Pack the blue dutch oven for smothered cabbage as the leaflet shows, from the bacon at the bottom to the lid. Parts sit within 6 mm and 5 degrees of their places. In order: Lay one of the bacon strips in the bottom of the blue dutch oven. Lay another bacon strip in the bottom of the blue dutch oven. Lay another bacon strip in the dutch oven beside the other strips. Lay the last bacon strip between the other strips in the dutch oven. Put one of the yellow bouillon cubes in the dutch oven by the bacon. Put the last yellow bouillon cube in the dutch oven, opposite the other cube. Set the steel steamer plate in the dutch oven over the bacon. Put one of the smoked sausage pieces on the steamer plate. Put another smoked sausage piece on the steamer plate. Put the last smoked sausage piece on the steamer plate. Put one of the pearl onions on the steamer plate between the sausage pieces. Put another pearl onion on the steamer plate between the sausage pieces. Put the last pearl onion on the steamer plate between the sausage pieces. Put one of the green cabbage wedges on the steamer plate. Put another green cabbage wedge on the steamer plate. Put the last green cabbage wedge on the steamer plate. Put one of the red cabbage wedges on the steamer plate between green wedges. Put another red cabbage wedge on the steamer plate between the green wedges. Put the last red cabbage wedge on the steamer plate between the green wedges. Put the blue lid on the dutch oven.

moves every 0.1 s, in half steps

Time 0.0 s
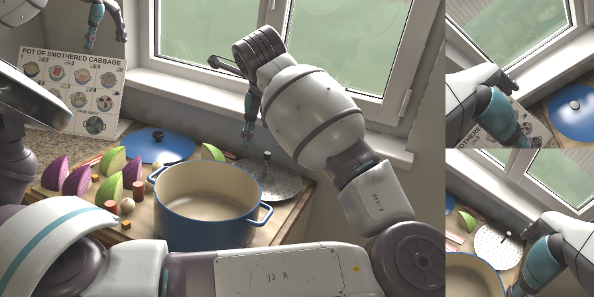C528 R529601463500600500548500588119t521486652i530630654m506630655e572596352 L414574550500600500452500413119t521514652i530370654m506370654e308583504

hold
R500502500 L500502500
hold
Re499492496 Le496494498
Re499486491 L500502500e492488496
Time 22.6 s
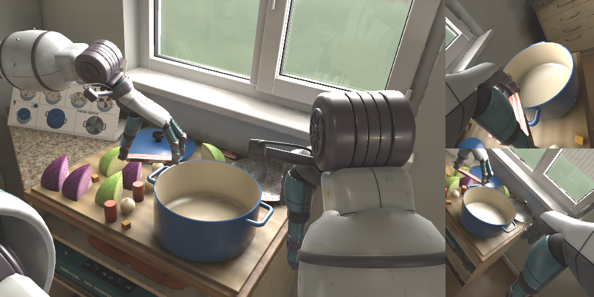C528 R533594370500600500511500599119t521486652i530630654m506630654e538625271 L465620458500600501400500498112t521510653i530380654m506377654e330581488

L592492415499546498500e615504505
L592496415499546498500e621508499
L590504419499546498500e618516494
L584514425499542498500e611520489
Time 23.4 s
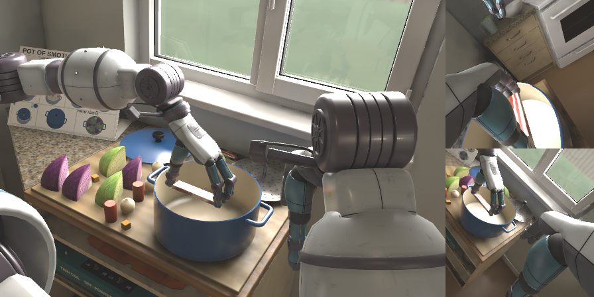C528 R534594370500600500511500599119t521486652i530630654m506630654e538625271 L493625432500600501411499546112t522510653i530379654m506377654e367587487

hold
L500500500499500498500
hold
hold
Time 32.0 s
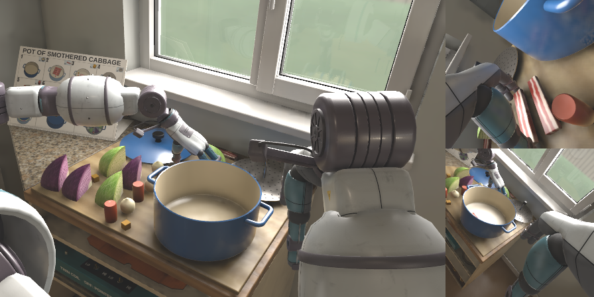C528 R533594370500600500511500599119t521486652i530630654m506630654e538625271 L490656510516594531408503540106t522508653i530376654m506386655e347606487

L502414496e503454508
L504394488e503444508
L505392475e505446507
L509392457e506444505
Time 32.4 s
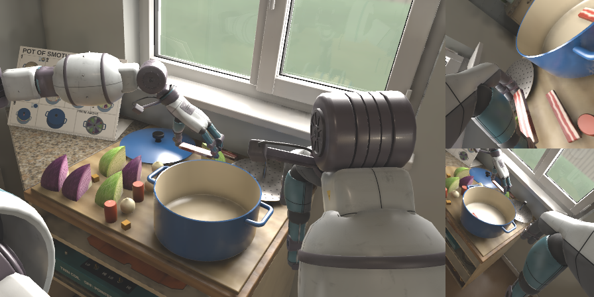C528 R533594370500600500511500599119t521486652i530630654m506630654e538625271 L490635507516594531408503540106t522508653i530377654m506386655e347596488

L512404440
L518422420501502502500
L522440405
L523462392
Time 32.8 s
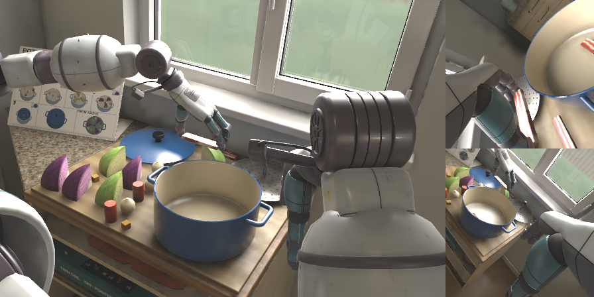C528 R533594370500600500511500599119t521486652i530630654m506630654e538625271 L494621490516594532409502540106t522508653i530377654m506386655e351587489

L523478389500502500500e523478499
L524496386e532484497
L525508388e537492497
L523524389497502499500e538504496
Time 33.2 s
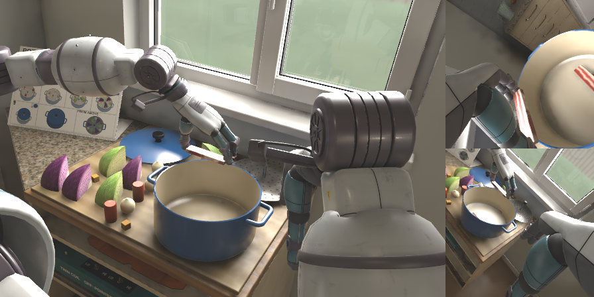C528 R533594370500600500511500599119t521486652i530630654m506630654e538625271 L499620467516593532409502541106t522508653i530377654m506386655e357584488

L523528396497504499500
L518526417
L512520440
L506510469
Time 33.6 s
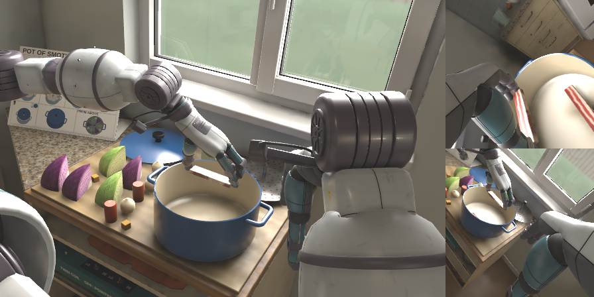C528 R533594370500600500511500599119t521486652i530630654m506630654e538625271 L502625451517594530410502543106t522508653i530377654m506386655e364586487

hold
Lt500491502i500510502
hold
hold
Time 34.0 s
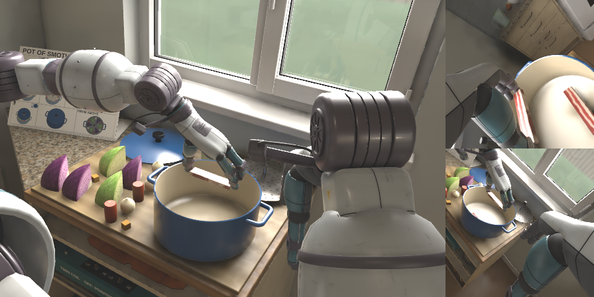C528 R533594370500600500511500599119t521486652i530630654m506630654e538625271 L502625451517594530410503543106t521508653i530377655m506386655e365586487

L501522502500502500500
L502546503
L502572503e499538498
L501582502e496542498
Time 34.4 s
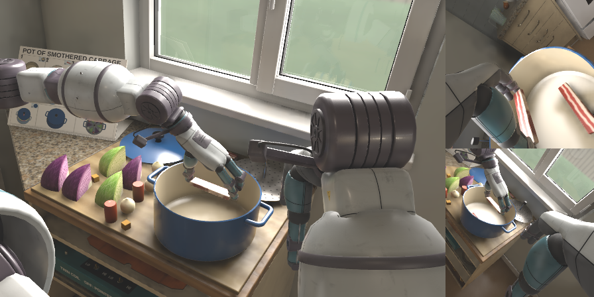C528 R533594370500600500511500599119t521486652i530630654m506630654e538625271 L503635451517594530410502543106t521508653i530377655m506386655e364591487

L500590500e493548497
L500588500e497550495
L500580500e492546496
L500568500e492540496
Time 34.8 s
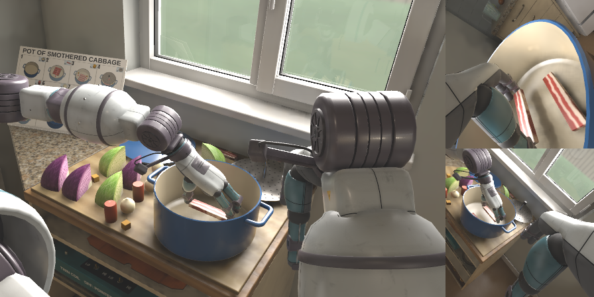C528 R533594370500600500511500599119t521486652i530630654m506630654e538625271 L503652451517594530410503543106t521508653i530377655m506386655e364600486

L499552498e497530495
L500534500t500494501i500507501e498520497
L500514500t500498501i500502501e497508499
Lt500501500i500499500
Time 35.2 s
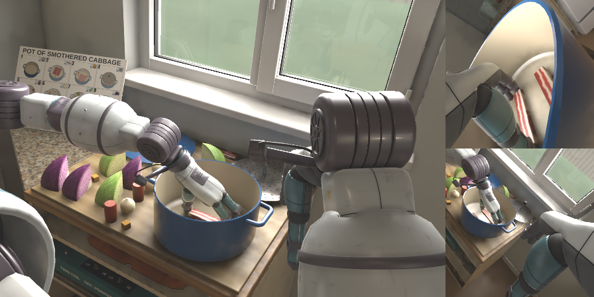C528 R533594370500600500511500599119t521486652i530630654m506630654e538625271 L503658451517594530410503543107t521509653i530377655m506386655e363605485

Lm500499500
Li500499500m500498500
Lt501500500
Lt500502499i500499500m500496500
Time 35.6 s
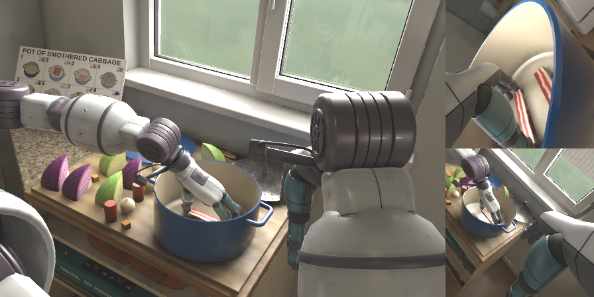C528 R533594370500600500511500599119t521486652i530630654m506630654e538625271 L503658451517594530410503543111t521511653i530374654m506384655e363605485

Lt500506498i500495499m500491500
Lt500510496i500491496m500485499
Lt500507497m500487498
Lt500502499i500497498m500492498
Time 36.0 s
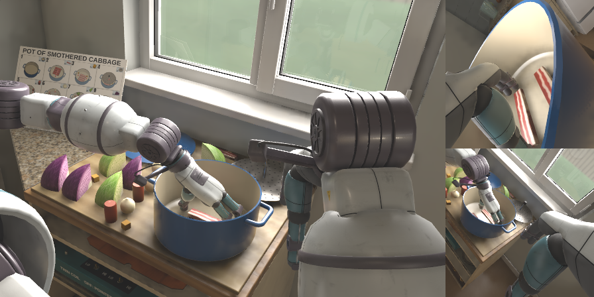C528 R533594370500600500511500599119t521486652i530630654m506630654e538625271 L503658451517594530410503543119t521519649i530366651m506369654e363605485

Lt500498501i500501501
hold
hold
hold
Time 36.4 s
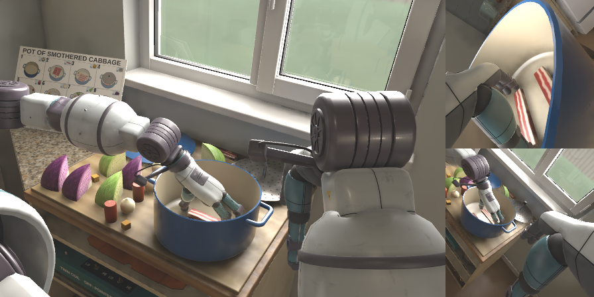C528 R533594370500600500511500599119t521486652i530630654m506630654e538625271 L503658451517594530410503543119t521517650i530367652m506367653e363605485

L500480500t500501499i500499499m500498499
L500454500t500503498i500497498m500497498
L499420503
L499402506498500501500e498444508
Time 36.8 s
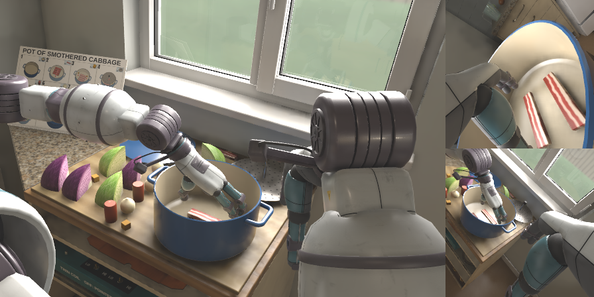C528 R533594370500600500511500599119t521486652i530630654m506630654e538625271 L503647452518594530410503543119t521519649i530365650m506364651e363600486

L495388518497502502500e494432509
L490388531493502505500e488434508
L481400554490502507500e480446506
L475416576486502507500e475462505
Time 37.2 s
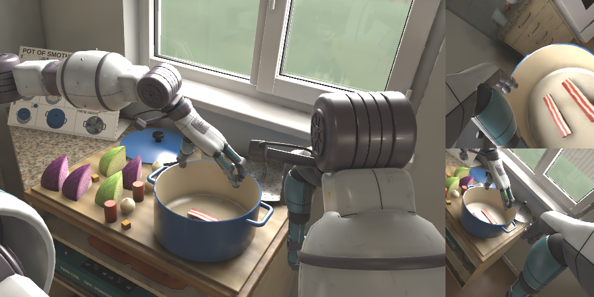C528 R533594370500600500511500599119t521486652i530630654m506630654e538625271 L500626459515596525411502545119t521520648i530364650m506364651e361588487

L469438596482502510500
L466456609479502512500
L465472614480502514500
L465488614480502514500
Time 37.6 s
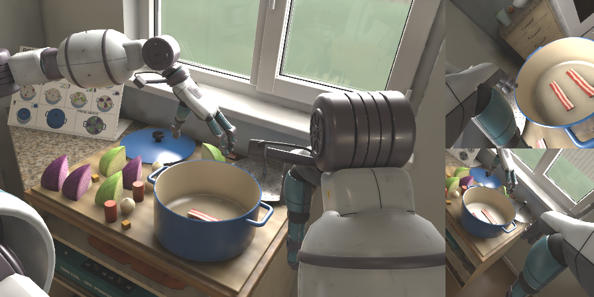C528 R533594370500600500511500599119t521486652i530630654m506630654e538625271 L492618481508599512411501546119t521520648i530364650m506364651e357586488

L467518608480502514500e502512499
L471550595484502511500e506524498
L479582568488500508500e503538498
L488598540495500506500e502548496
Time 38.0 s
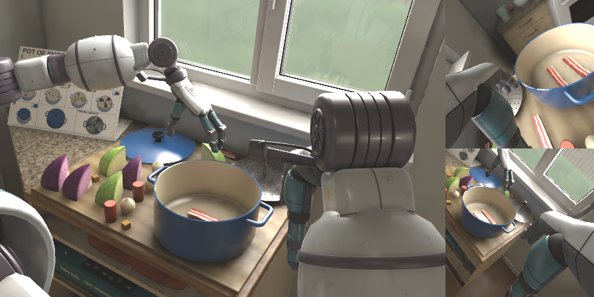C528 R533594370500600500511500599119t521486652i530630654m506630654e538625271 L487629497501600500412501547119t521520648i530364650m506364651e357591488

L495588518e498540497
L499564506e496526498
L498534501e494514499
hold
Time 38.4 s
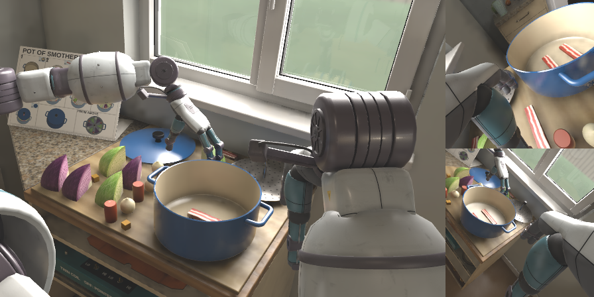C528 R533594370500600500511500599119t521486652i530630654m506630654e538625271 L486640498500600501412500547119t521520648i530364650m506364651e357597487

hold
hold
hold
L500520500
L500540500
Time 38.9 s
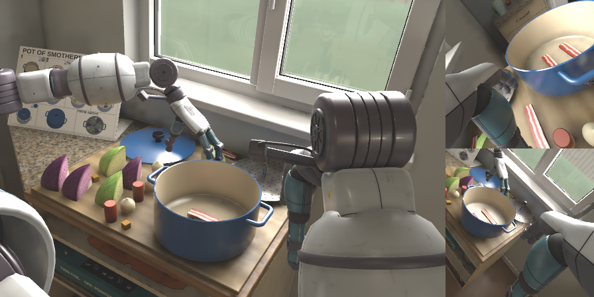C528 R533594370500600500511500599119t521486652i530630654m506630654e538625271 L486643498500600501412500547119t521520648i530364650m506364651e356598487

L500560500498498501500
L500564500
L500566500e497530495
L500558500e499524496
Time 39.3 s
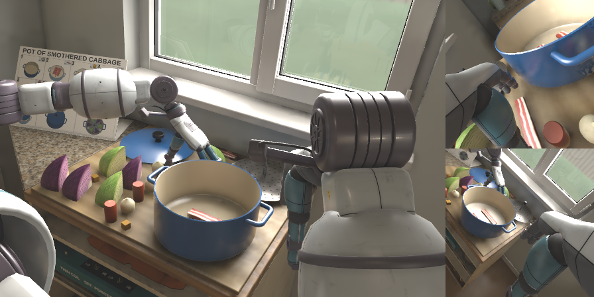C528 R533594370500600500511500599119t521486652i530630654m506630654e538625271 L486655498500600500411500546119t521520648i530364650m506364651e356604486

L500542500e498518497
L499528498e498514497
L500514500e499508498
Le497502499
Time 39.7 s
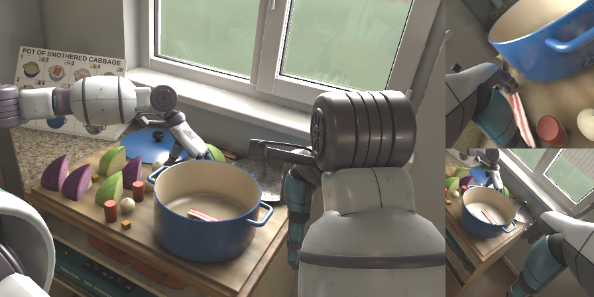C528 R533594370500600500511500599119t521486652i530630654m506630654e538625271 L486660498500600500411500546119t521520648i530364650m506364651e356607486

hold
Lt500499501i500502501m500501501
Lt500495503i500505503m500505503
Lt500492504i500508504m500508503
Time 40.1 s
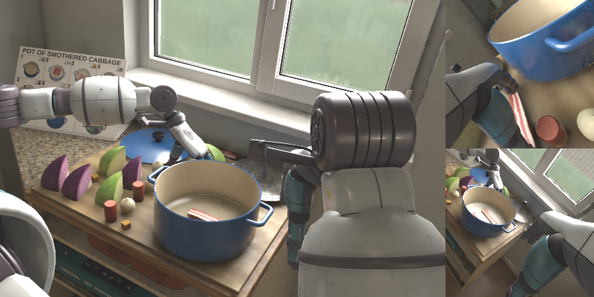C528 R533594370500600500511500599119t521486652i530630654m506630654e538625271 L486661498500600500411500546119t521519649i530366651m506365652e356607486

Lt500489504i500511503m500510502
Lt500489502i500511501m500512501
Li500508501
Lt500504499i500499501m500507501
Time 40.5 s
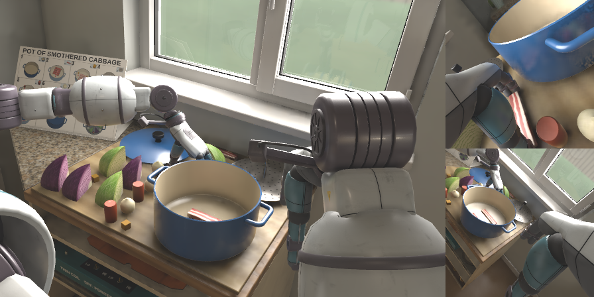C528 R533594370500600500511500599119t521486652i530630654m506630654e538625271 L486660498501600500411500546116t521511652i530375654m506375654e356607486

Lt501501500i499504501m500502501
Lt501496502i499507501m500502501
Lt500491502i500509501m500503501
Li500506501m500504501
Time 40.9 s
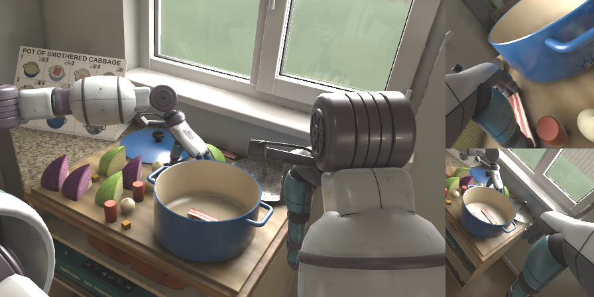C528 R533594370500600500511500599119t521486652i530630654m506630654e538625271 L486660498501600500411500546115t521512652i530378655m506375654e356607486

Lt500489503i500509501m500508500
Li500510501
Lt500489503
hold
hold
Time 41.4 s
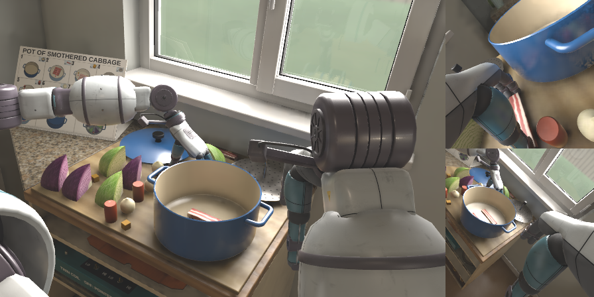C528 R533594370500600500511500599119t521486652i530630654m506630654e538625271 L486660498500600501411500546111t521512652i530381655m506379654e356607486

L498488501
L498468501
L501432502
L502404499e503450508
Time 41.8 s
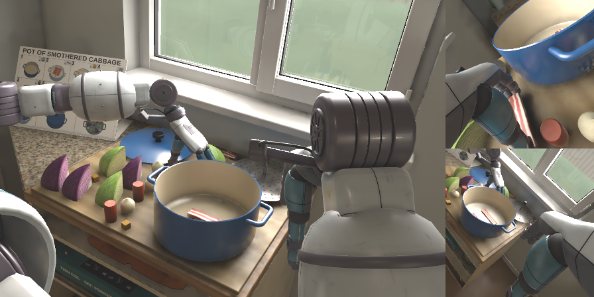C528 R533594370500600500511500599119t521486652i530630654m506630654e538625271 L486654498500600500411500546110t521511653i530381655m506380654e356605486

L501382497e503438508
L501376494e505434507
L506378488e512440504
L515386473e518442502
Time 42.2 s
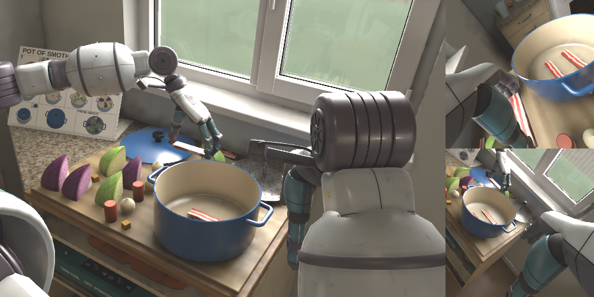C528 R533594370500600500511500599119t521486652i530630654m506630654e538625271 L486633498500600501411500546110t521511653i530381655m506380654e357592488

L532420444500502500500e528460498
L547462414e538476496
L558500394e542494493
L557520393e546504493
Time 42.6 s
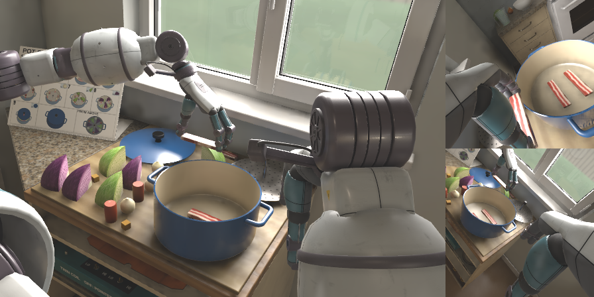C528 R533594370500600500511500599119t521486652i530630654m506630654e538625271 L495619482500600501412500547110t521511653i530381655m506380654e364586487

L557526393500502500500e549508490
L554526399e548508489
L544520416499502498500e539506490
L531516440t501490503i499507501e529506492
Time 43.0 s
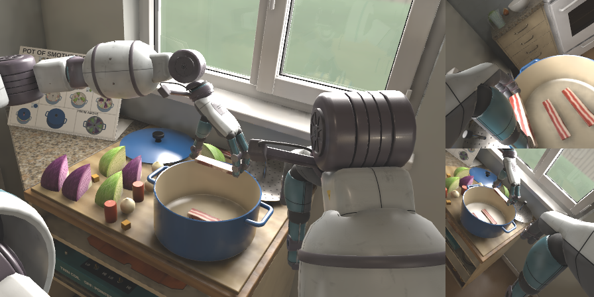C528 R533594370500600500511500599119t521486652i530630654m506630654e538625271 L506624462500600501412499548110t521511653i530381655m506380654e374587485

L516508470
L505504489
hold
hold
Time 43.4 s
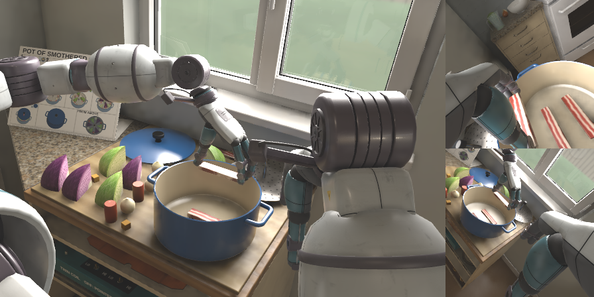C528 R533594370500600500511500599119t521486652i530630654m506630654e538625271 L508625458500600501412500548110t521511653i530381655m506380654e376587484

hold
L501522502500502500500
L502546503
L501572504500502500500
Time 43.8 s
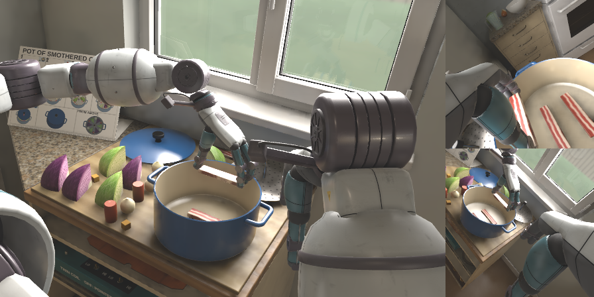C528 R533594370500600500511500599119t521486652i530630654m506630654e538625271 L508628458500600501413500549110t521511653i530381655m505380654e376590484

L499580503e496542498
L498590501e493542497
L500586500e495542496
L500582500e497542495
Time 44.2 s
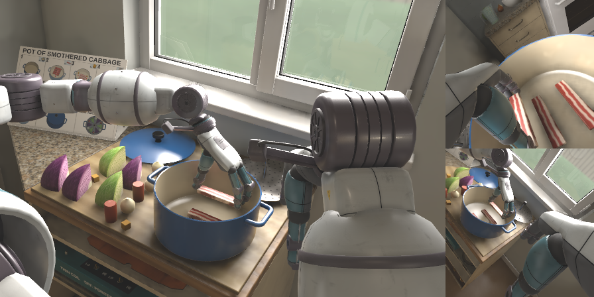C528 R533594370500600500511500599119t521486652i530630654m506630654e538625271 L508647458500600501413500549110t521511653i530381655m505380654e375599484

L500572500e497538495
L500550500e498526497
L500534500t500493502i500505501m500502501e501516497
L500514500t500498501i500502500m500501500
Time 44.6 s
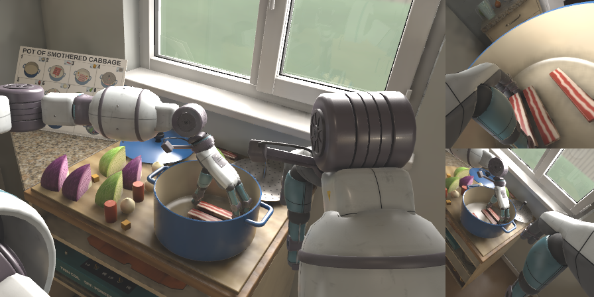C528 R533594370500600500511500599119t521486652i530630654m506630654e538625271 L508658458500600501413500549111t521512653i530381655m505380654e374605483

Lt500501500i500499500m500500499
Lm500499500
Li500499500m500499500
Lt501500500i500499500m500498500
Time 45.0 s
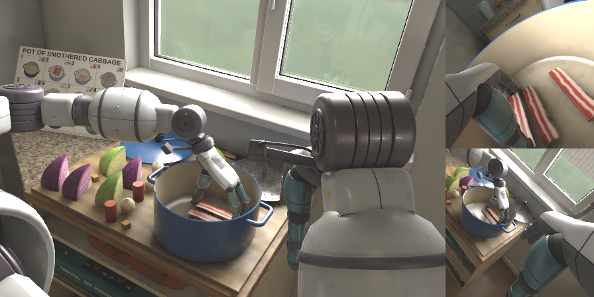C528 R533594370500600500511500599119t521486652i530630654m506630654e538625271 L508658458501600501413500549114t521514652i530379655m505379654e374605483

Lt500502499i500497500m500496500
Lt500505497i500496500m500490500
Lt500508496i500490498m500485499
Lt500505497m500486498
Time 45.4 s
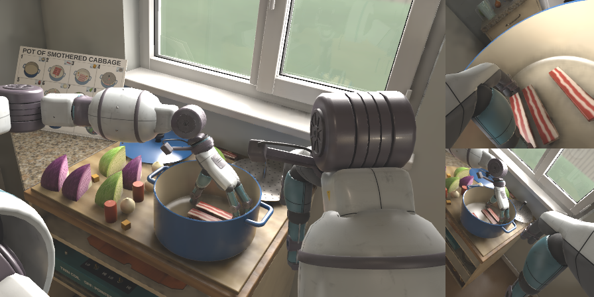C528 R533594370500600500511500599119t521486652i530630654m506630654e538625271 L508659458501600501413500549119t521519649i530372654m505369654e374605483

Lt500501500i500495498
Lt500497501m500501500
Lt500496502m500505501
Li500495498
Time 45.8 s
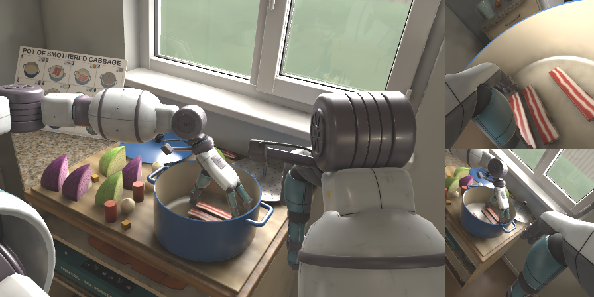C528 R533594370500600500511500599119t521486652i530630654m506630654e538625271 L508659458501600501413500549119t521518649i530372654m505364653e374605483

hold
hold
Li500496498
hold
L500486500
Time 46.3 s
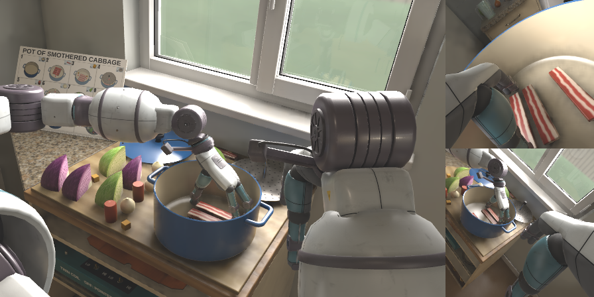C528 R533594370500600500511500599119t521486652i530630654m506630654e538625271 L508659458500600501413500549119t521517650i530371654m505366653e374605483

L500462500
L500430500
L500400500e505446507
L501380502t500502499i500494497m500498499e505434507
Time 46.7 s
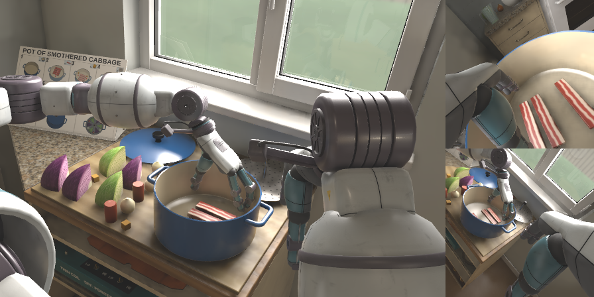C528 R533594370500600500511500599119t521486652i530630654m506630654e538625271 L508643458501600501413500549119t522517650i529371654m505366653e375599484

L500370507t500503498i500491496m500497498e506430505
L498384528503500498500e501440504
L497404563508500494500e493450505
L494444594512500492500e486470505
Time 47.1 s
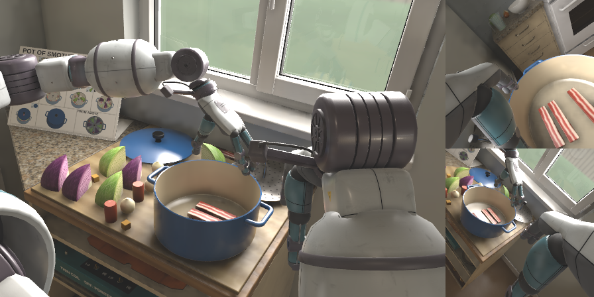C528 R533594370500600500511500599119t521486652i530630654m506630654e538625271 L508621467504600505413501549119t521520648i529368653m505363651e374586485

L495490613515500490500e482496505
L495522623516500489500e482514505
L495540623516500489500e479522505
L495542623518500488500
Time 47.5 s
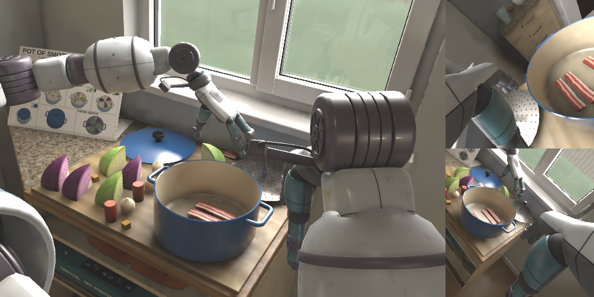C528 R533594370500600500511500599119t521486652i530630654m506630654e538625271 L507625492511598515413502550119t521520648i529368652m505363651e371588486

L495544620519500489500
L495542620519498489500
L495542620518498488500e494528499
L495544620518498488500e499524498
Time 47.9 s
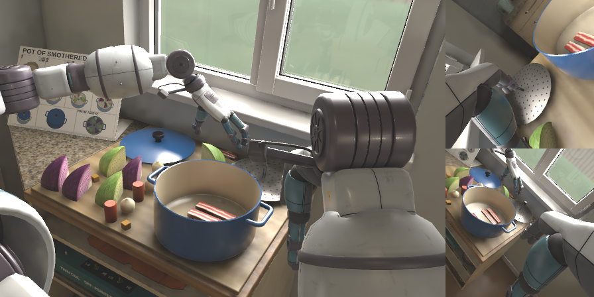C528 R533594370500600500511500599119t521486652i530630654m506630654e538625271 L506633517519595527413503550119t521520648i529368652m505363651e369594486

L495544620518500488500e505524497
L495540605518500490500
L496530583514498493500
L501516550508498494500
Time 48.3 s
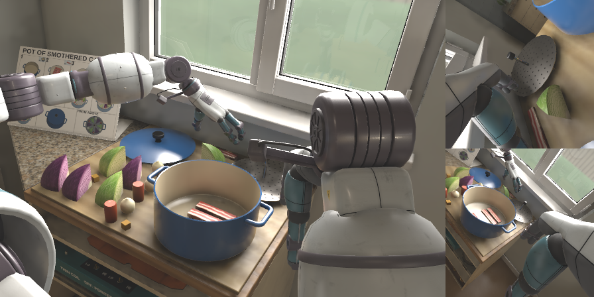C528 R533594370500600500511500599119t521486652i530630654m506630654e538625271 L505640537524590535413504550119t521520648i529368652m505363651e371598485

L500508522505500497500
L501500504
hold
hold
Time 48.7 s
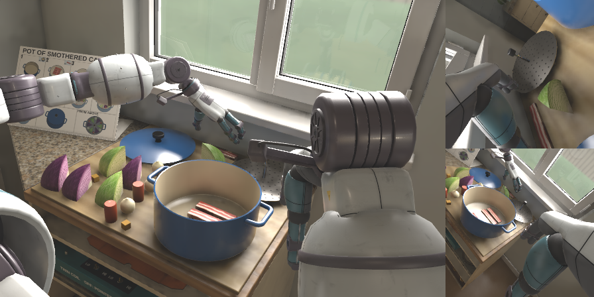C528 R533594370500600500511500599119t521486652i530630654m506630654e538625271 L506640538525590537413504550119t522520648i529368652m505363651e372599484

L505520507
L510542515501498502500
L515560521
L519564524
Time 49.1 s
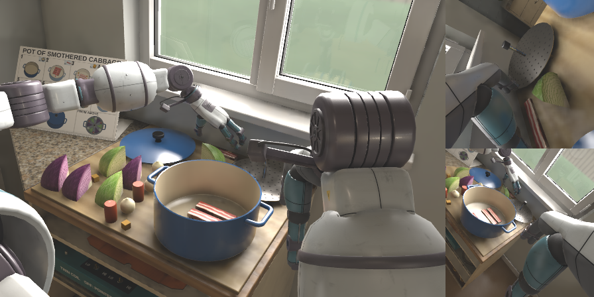C528 R533594370500600500511500599119t521486652i530630654m506630654e538625271 L507647541524590537413503549119t521520648i529368652m505363651e375602483

L517562525e537520484
L516556523
L511542519
L507530510
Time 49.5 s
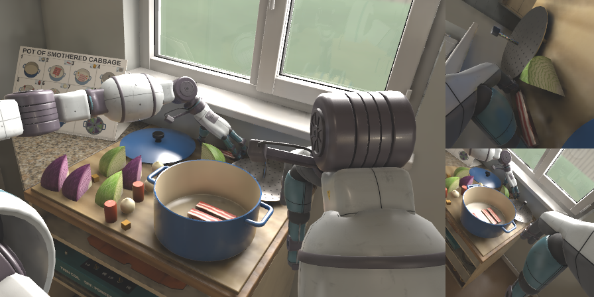C528 R533594370500600500511500599119t521486652i530630654m506630654e538625271 L510660546524590537413503549119t522520648i529368652m505363651e383606480

L505512507
hold
hold
Lt500499501i501504502m500502501
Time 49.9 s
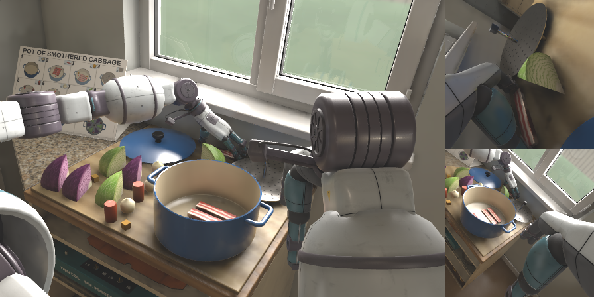C528 R533594370500600500511500599119t521486652i530630654m506630654e538625271 L511660546524590537413503549119t521520648i529368653m505363651e385607479

Lt500496503i501507502m500506503
Lt500493504i500510502m500509503
Lt500490504i500510501m500510502
Lt500489502i500511500m500511500
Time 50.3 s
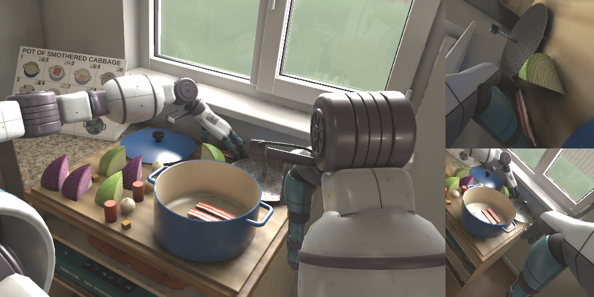C528 R533594370500600500511500599119t521486652i530630654m506630654e538625271 L511660546524590537413503549118t521514652i530377654m505374654e385607479

Lt500499500i500499500m500511500
L500502500t501500500m500511500
Lt501493503i500505501m500499501
Lt501489503i500509501m500497500
